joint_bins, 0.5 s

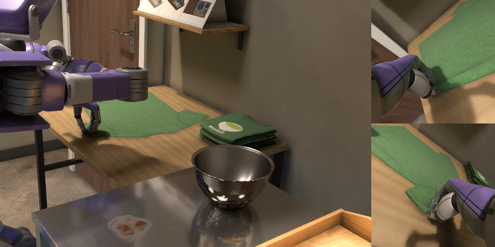R joints 119 -2 -99 121 52 -109 127, 369 103 17, 0 0 -100, 99 -13 0, 5, tips 15 37 125, 21 58 126, 4 56 126, -12 55 122. L joints 36 65 6 110 63 -68 9, 499 400 16, 0 1 -100, -99 12 0, 4, tips 15 -37 125, 21 -56 125, 4 -55 125, -12 -55 122. Torso joints 306. Base. Camera -237 -1280 628, 55 75 -36, 82 -58 5

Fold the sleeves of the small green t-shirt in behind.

128 129 128 127 128 129 127 0 129 137 124 128 118 126 128 123 127 128 124 128 131 128 126 127 128 128 128 0 128 125 128 128 133 127 128 132 128 128 133 128 128 128 128 128
